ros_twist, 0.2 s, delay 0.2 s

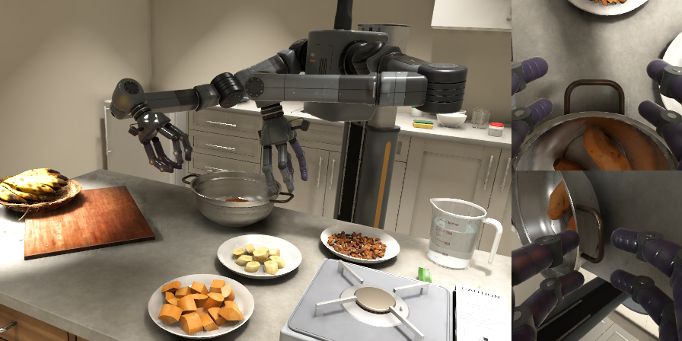R 643 103 138, -49 51 -71, 49 -51 -71, 28, tips 22 -24 175, 22 23 175, -22 23 175, -22 -23 175. L 389 364 146, -23 25 -94, 72 70 0, 90, tips 22 55 176, 22 -54 176, -22 -54 176, -22 54 176. Camera 886 1346 516, -36 -89 -30, -93 36 5

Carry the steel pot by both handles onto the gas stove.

right_twist: {linear: {x: -0.034, y: 0.036, z: -0.058}, angular: {x: 0.00, y: 0.00, z: 0.00}}
right_gripper: {position: 0.027}
right_thumb: {thumb_x: 0.000, thumb_y: 0.000, thumb_z: 0.000}
right_index: {index_x: 0.000, index_y: 0.000, index_z: 0.000}
right_middle: {middle_x: 0.000, middle_y: 0.000, middle_z: 0.000}
right_ring: {ring_x: 0.000, ring_y: 0.000, ring_z: 0.000}
left_twist: {linear: {x: -0.003, y: -0.001, z: -0.091}, angular: {x: 0.00, y: 0.00, z: 0.00}}
left_gripper: {position: 0.094}
left_thumb: {thumb_x: 0.000, thumb_y: 0.000, thumb_z: 0.000}
left_index: {index_x: 0.000, index_y: 0.000, index_z: 0.000}
left_middle: {middle_x: 0.000, middle_y: 0.000, middle_z: 0.000}
left_ring: {ring_x: 0.000, ring_y: 0.000, ring_z: 0.000}
